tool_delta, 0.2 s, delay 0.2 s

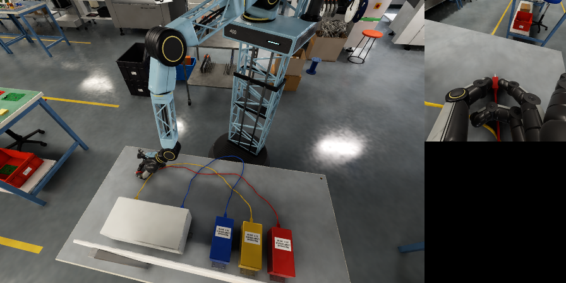R -430 890 503, -77 63 -7, -9 0 100, 9, tips 0 -17 177, 30 127 155, 0 15 178, -30 -25 119. Base. Camera 1712, -1 78 63, 100 2 0

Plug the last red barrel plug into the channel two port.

R510495493501500499491t500502495i500501499m500492497r500500500 B500500500
